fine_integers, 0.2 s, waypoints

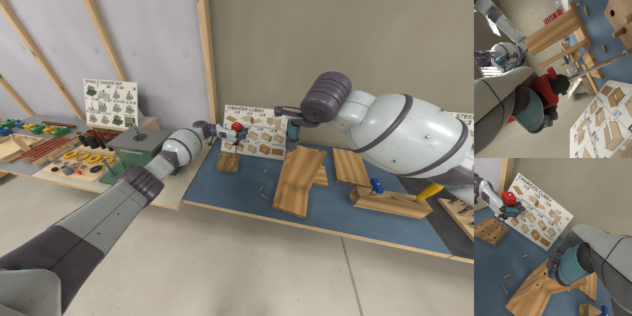R 715 -73 1088, 1 -2 -100, 100 5 1, 0, tips 20 50 152, 30 65 155, 6 64 154. L 955 129 981, 70 -71 -4, 70 70 -11, 0, tips 13 -55 141, 27 -38 131, 8 -43 97. Base. Head 13 41. Camera 203 19 1442, 74 17 -66, 22 -98 0
71452,-7298,108762,21558,22631,-103,0,2023,5032,15197,3002,6454,15457,583,6353,15431,95473,12937,98146,5512,15573,-6904,0,1336,-5546,14101,2740,-3828,13107,765,-4295,9677,0,0,0,2219,7142

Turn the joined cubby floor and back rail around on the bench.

71389,-7317,108780,21555,22629,-98,0,2109,5177,15200,3053,6191,15389,588,6322,15415,95375,12915,99560,5532,15612,-6893,0,1788,-7606,13212,2675,-3460,12782,852,-3852,9263,1,-14,-3,2217,7142
